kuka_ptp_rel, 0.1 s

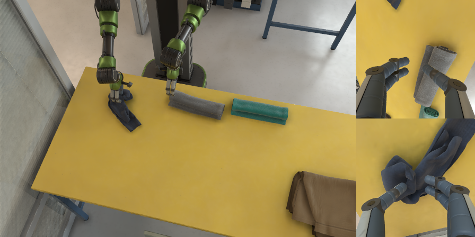R joints -13 19 54 7 -104 13, 506 -113 860, 14 0 -99, 99 0 14, 34, tips 0 -26 145, 12 25 147, -12 25 146. L joints -9 -2 95 3 -111 10, 466 161 942, 37 0 -93, -93 0 -37, 26, tips 0 22 146, 12 -20 147, -12 -21 147. Torso joints 829. Base. Camera 1323 444 2328, -45 -14 -88, -24 97 -3

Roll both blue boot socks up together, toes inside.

R: PTP_REL {A1 -0.12, A2 -1.16, A3 1.94, A4 -0.06, A5 -0.62, A6 0.25}
R: GRIP(34.9)
L: GRIP(25.5)
